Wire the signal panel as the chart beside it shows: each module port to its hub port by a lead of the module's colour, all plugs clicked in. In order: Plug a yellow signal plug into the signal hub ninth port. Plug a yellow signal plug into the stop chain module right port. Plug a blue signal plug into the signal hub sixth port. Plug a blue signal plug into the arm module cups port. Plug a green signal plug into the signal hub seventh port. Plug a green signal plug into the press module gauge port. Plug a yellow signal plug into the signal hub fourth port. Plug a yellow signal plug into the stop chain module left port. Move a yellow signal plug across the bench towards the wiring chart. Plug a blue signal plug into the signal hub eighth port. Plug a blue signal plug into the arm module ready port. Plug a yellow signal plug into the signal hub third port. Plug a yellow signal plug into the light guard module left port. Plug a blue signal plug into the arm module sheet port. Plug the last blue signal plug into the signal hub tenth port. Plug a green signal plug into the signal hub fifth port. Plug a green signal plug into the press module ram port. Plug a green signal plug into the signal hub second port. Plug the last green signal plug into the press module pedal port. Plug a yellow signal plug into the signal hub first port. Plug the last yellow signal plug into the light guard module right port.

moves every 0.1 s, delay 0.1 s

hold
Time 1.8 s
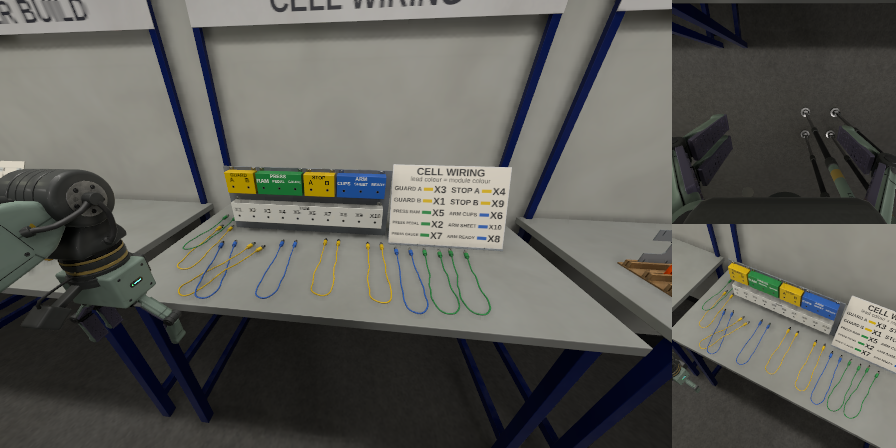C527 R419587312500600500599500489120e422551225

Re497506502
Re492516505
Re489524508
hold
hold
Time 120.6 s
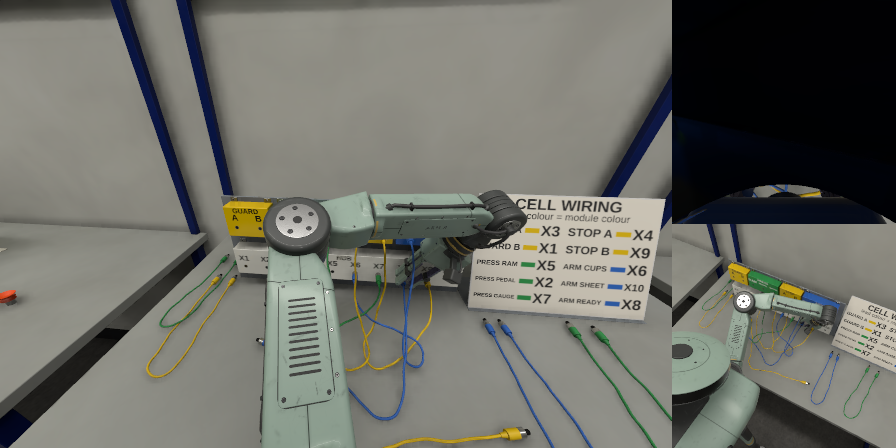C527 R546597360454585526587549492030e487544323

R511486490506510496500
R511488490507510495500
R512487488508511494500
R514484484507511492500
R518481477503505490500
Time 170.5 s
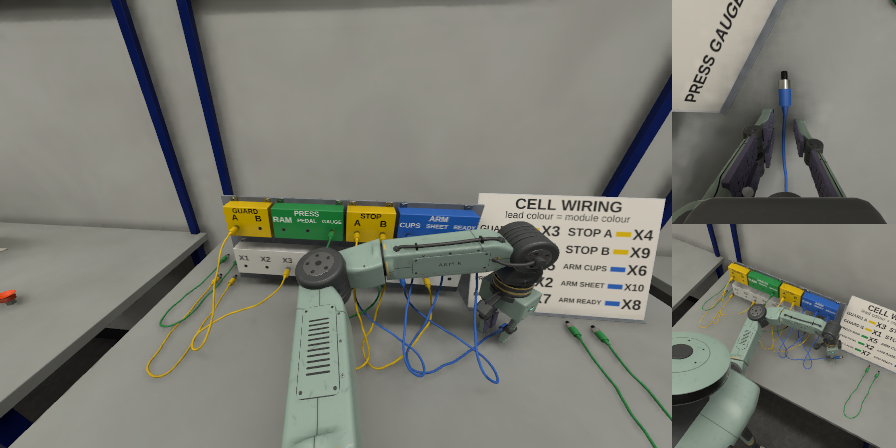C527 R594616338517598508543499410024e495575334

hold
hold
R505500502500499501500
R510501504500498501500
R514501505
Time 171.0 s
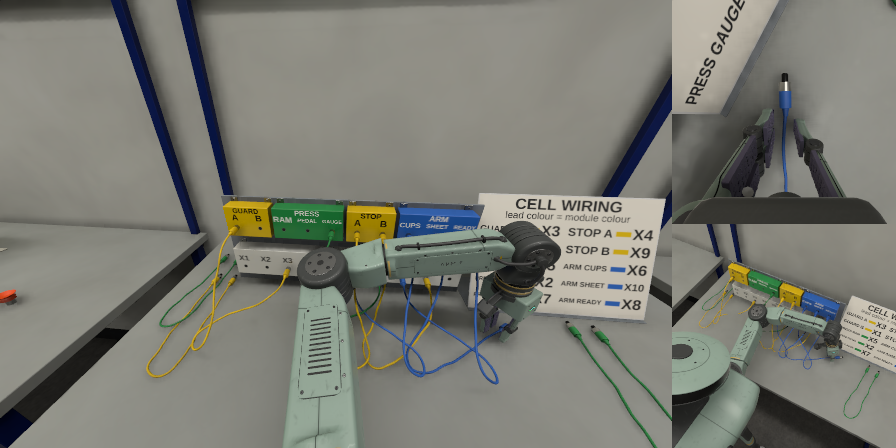C527 R595616338516598508544500410024e496575334

R514501506500499500500
R512501506
R508502504
R505502502
hold
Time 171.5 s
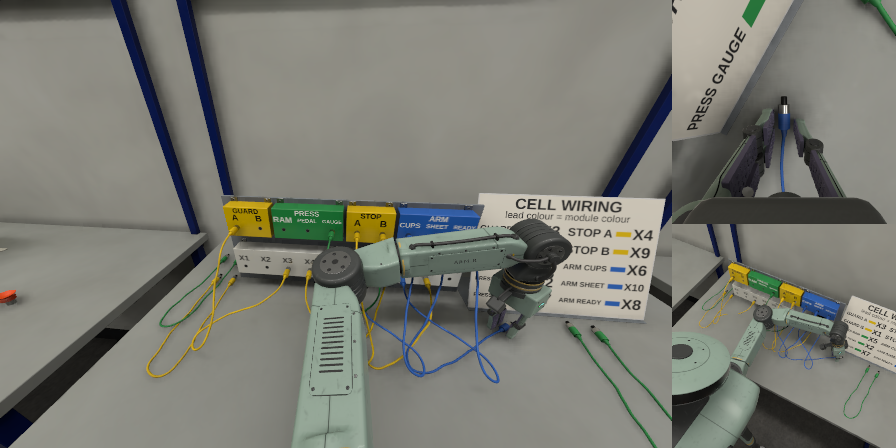C527 R600616341515598508545500411024e502575334

R501502501
R501502501500499499476
hold
R500502500500500500500
hold
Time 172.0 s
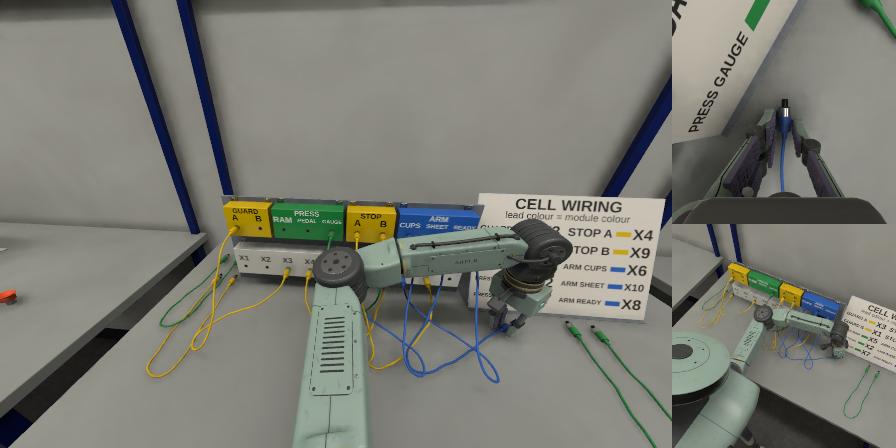C527 R601616341516598508546500411016e503575334

R500501499
hold
hold
R500501500
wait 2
R500493500
R499485500501498500500
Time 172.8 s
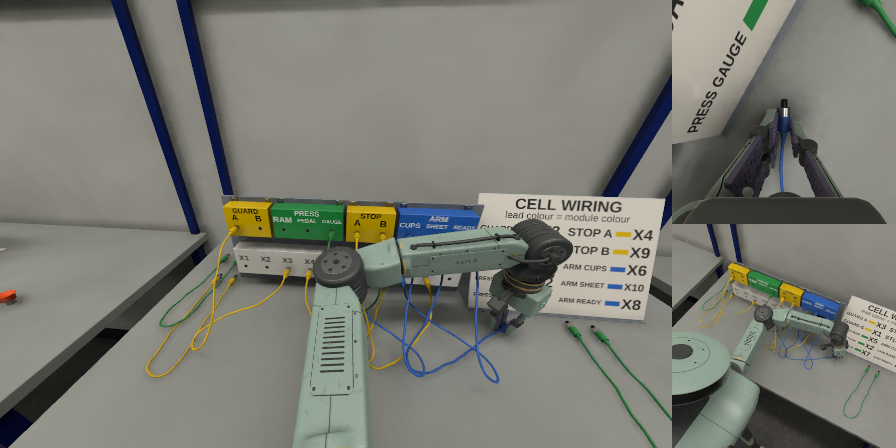C527 R601616341516598508545500411014e503575334

R497478500505494502500e502480497
R495478500508490504500e505473495
R494481501510487506500
R493485501510486506500
R493486501510486507500
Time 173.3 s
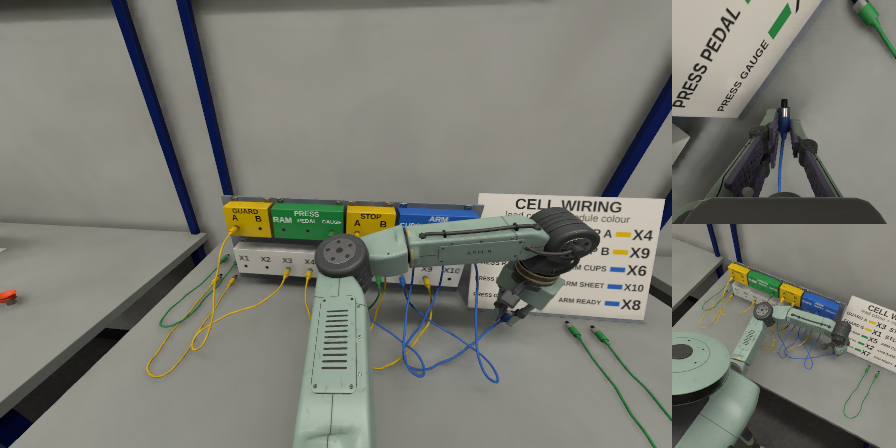C527 R599607341509598519556511418014e505565333

R492487502509486507500
R491488503507485507500
R489490504506484506500
R487493505505483505500
R485495506504483504500e504489496
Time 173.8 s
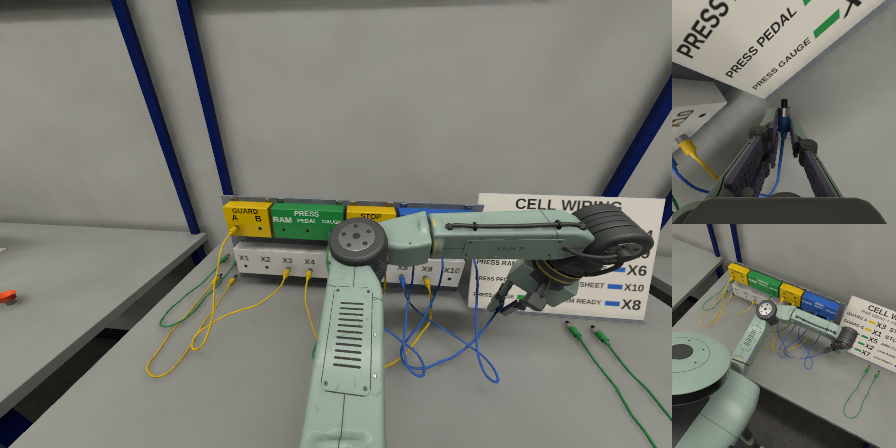C527 R594601342491594533573529438014e511556329

R484497506504483505500e504490496
R485499507504483506500e506492496
R486500507504484507500
R486500507503484507500
R485500508503485507500
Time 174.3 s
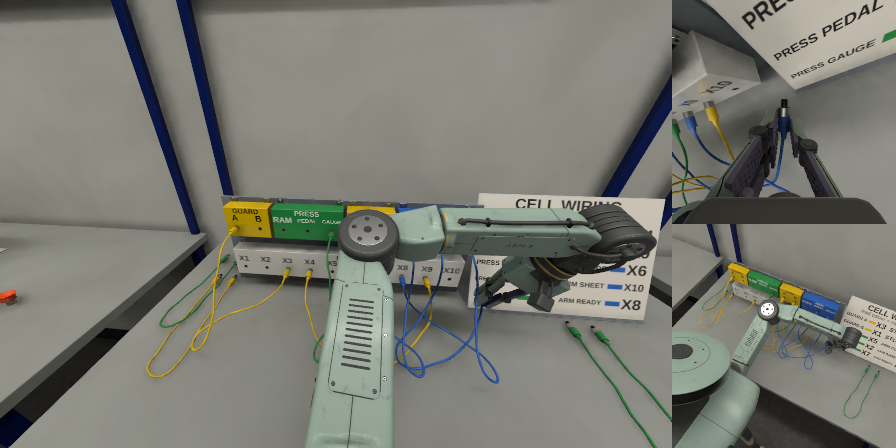C527 R587599346472590534585540465014e514552327

R485500508503485507500e508492495
R485500508502486506500e505487493
R485499507501489504500e501487494
R486498506500492501500e494493498
R486499505500495500500e490496500
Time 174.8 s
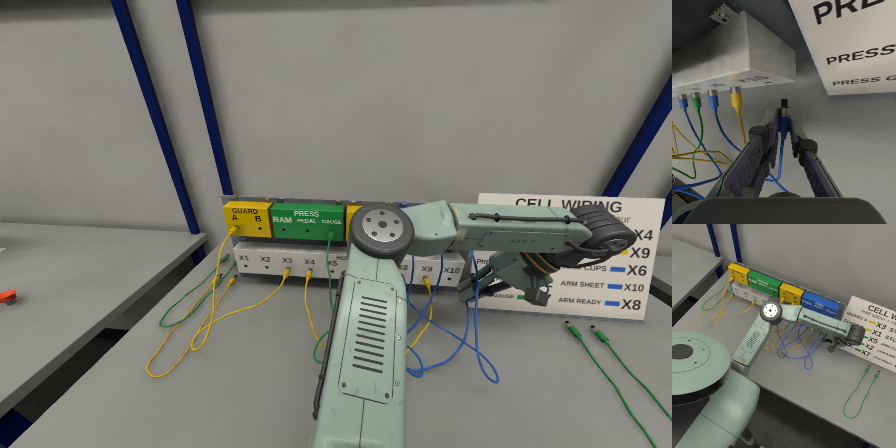C527 R579599350455585528586550488014e517548325

R491499503500498499500
hold
hold
hold
R501500501
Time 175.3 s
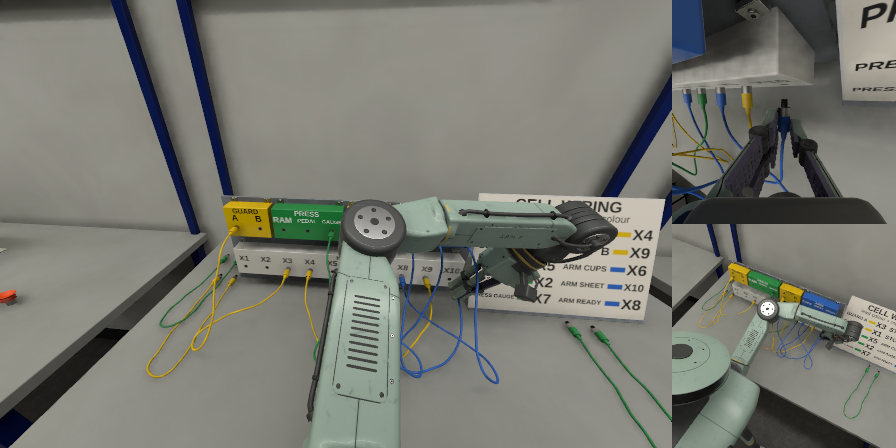C527 R575599351454585526587549492014e514547325

R501500503500499501500
R501500505
R501500506
R501499506
R501500506
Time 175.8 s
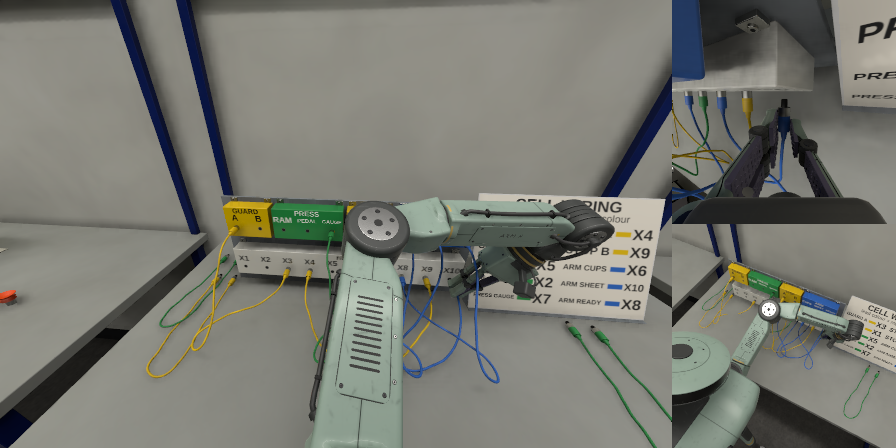C527 R576599353453584525586550493014e515547325

R501500506
R500500506
R500500506
R500500506
R501500507
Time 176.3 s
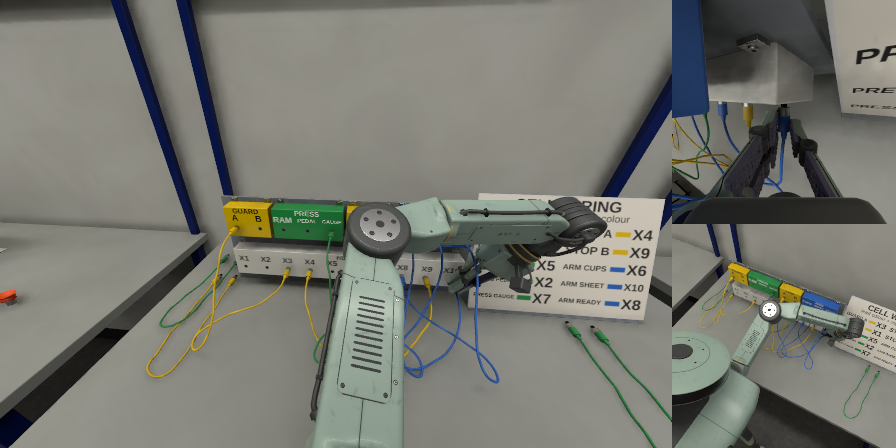C527 R576599356453585525586550493014e516548326

R501500508
R501500509
R501501509
hold
hold
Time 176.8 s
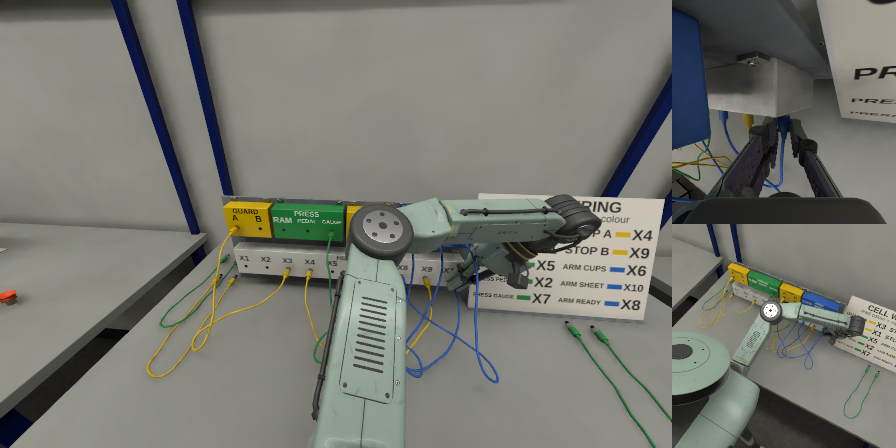C527 R576599358452585524586551493014e517549326

R500500505
R500500504
R500501502
R500501501501501499516
hold
R500500500
hold
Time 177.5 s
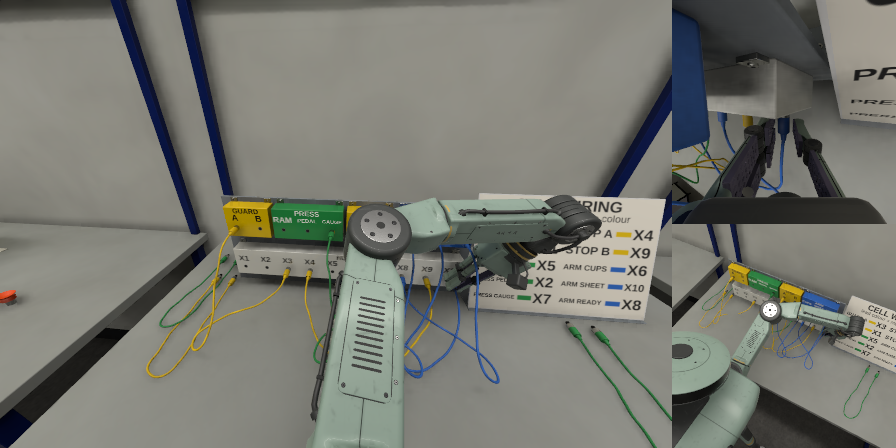C527 R576599358453585525586550492026e516549326

hold
hold
R501497499
R505491497e505492495
R510483495e510488492
R514475492500500499500e512484489
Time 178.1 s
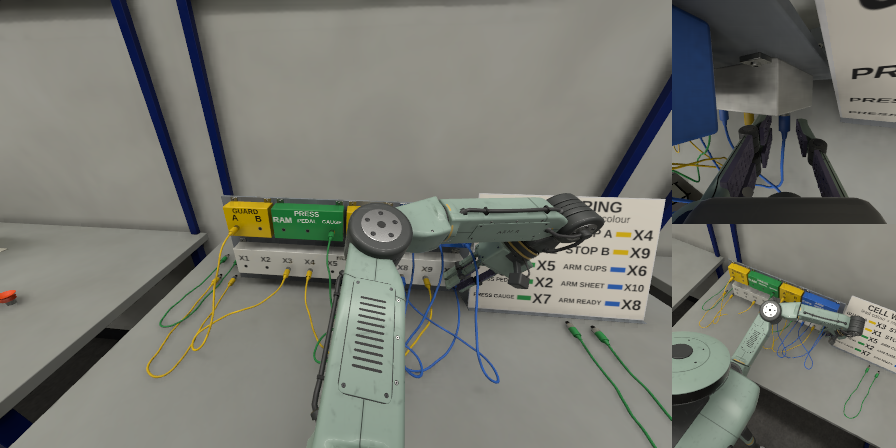C527 R577597357453585525586550492030e517548325

R519475490500500497500e513484488
R525479489500501494500e514489490
R534490487499502492500e517498494
R543502485498503490500e521506497
R549512483498503488500e523510499
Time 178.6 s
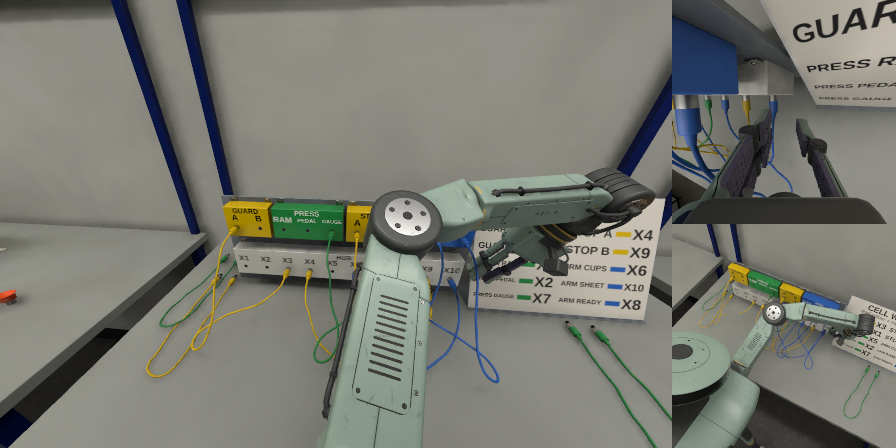C527 R588587352460588526590543491030e524542320

R551517483498503487500e523513499
R550519484498504488500e522514499
R550521484498504488500e522516499
R550522484498504487500e521516499
R550522485497504487500e521518498
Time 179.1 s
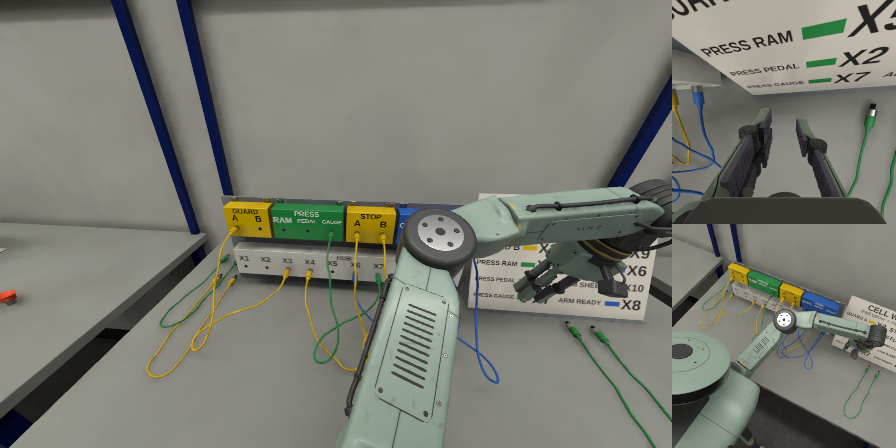C527 R614595344481595524596524484030e537549319

R549521485497504488500e521517496
R545519486497504489500e519516496
R537516489498503490500e514513497
R526511493499503492500
R515507496
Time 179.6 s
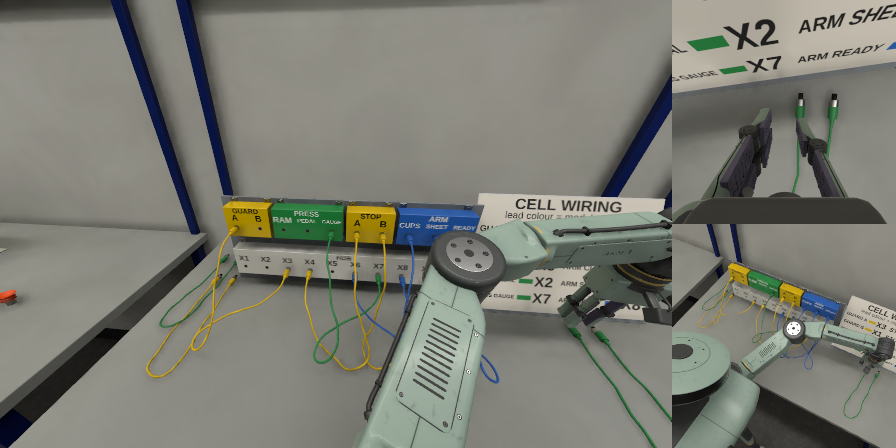C527 R638605337501598519597504477030e548557317

R506502499
R502501500500500499500
hold
hold
R500507501499500500500
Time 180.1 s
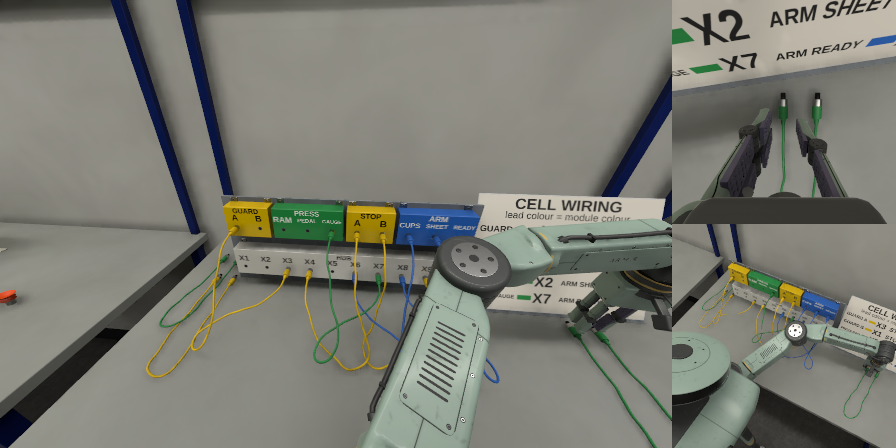C527 R642607336505598519597500476030e549558317

R500515503
R500521504
R500521504499499500500
R500515503
R500509502
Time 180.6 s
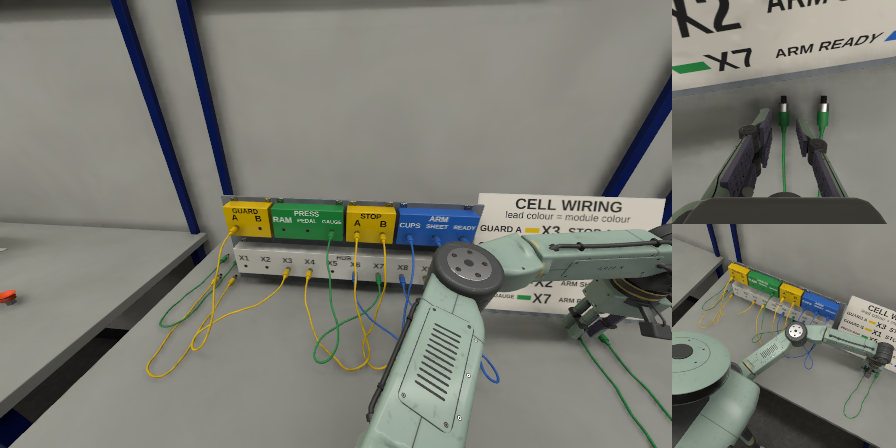C527 R642614337505598518597500476030e549562318

R500503500
R500502500
R500502500500500500470
hold
hold
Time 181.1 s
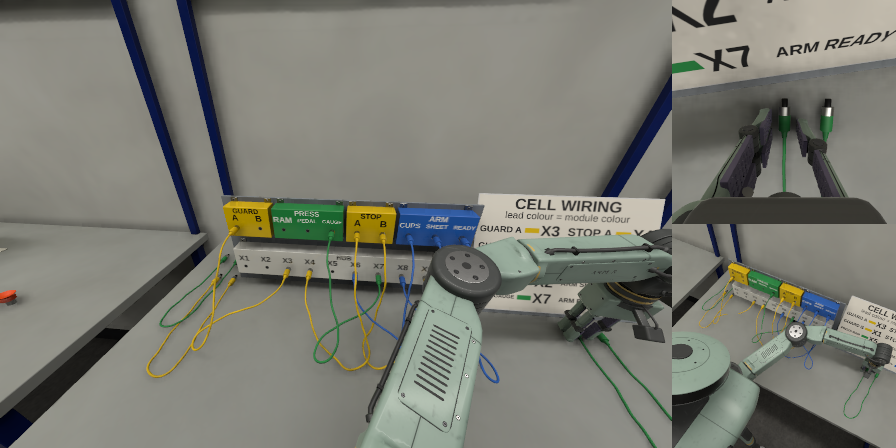C527 R642616337505598517597500477029e549564319

hold
hold
hold
hold
hold
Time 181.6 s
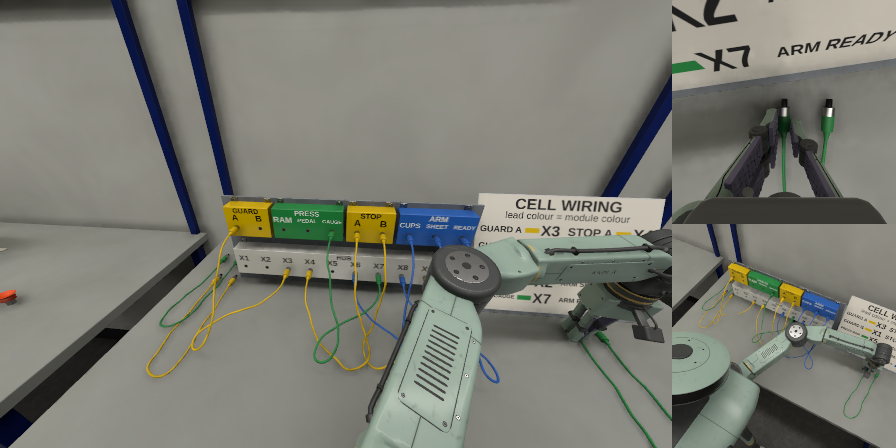C527 R642616338504598517597500477014e549564319

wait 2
R500493499
R498483496500500499500e496488499
R491470487499500497500e485480502
R483462478498499496500e475476505
R476458471496498494500
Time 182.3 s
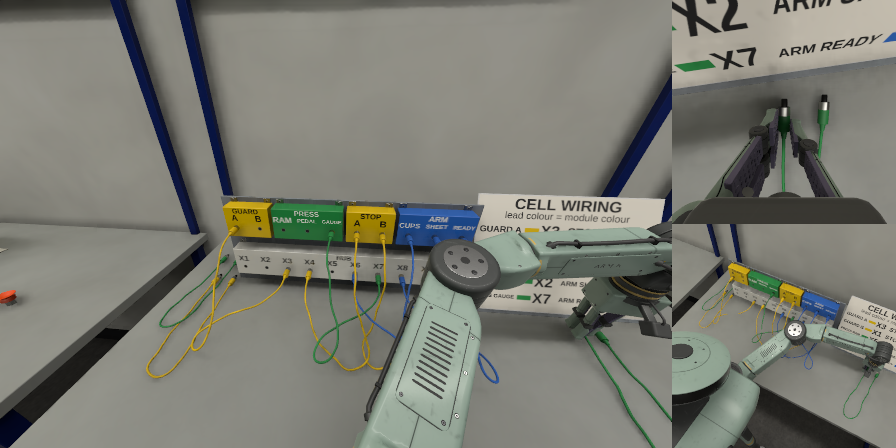C527 R640610335506598517597498477014e546560319

R474459467495498494500e467486510
R473461466496499494500e469494511
R473462467496499494500
R473461467496498494500
R473461466496498494500
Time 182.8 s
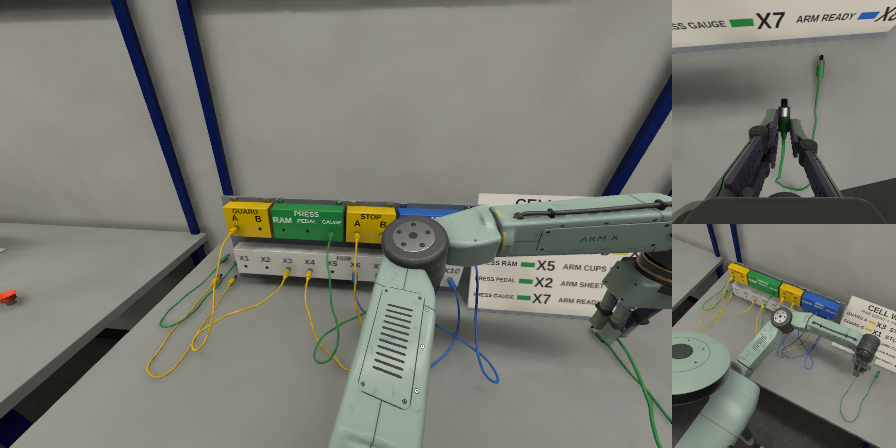C527 R627590319518598512597485479014e530552324

R473462465496499494500e477493502
R473462466496499494500e482499503
R472461466496499494500
R471462467496498494500
R466464469496499494500
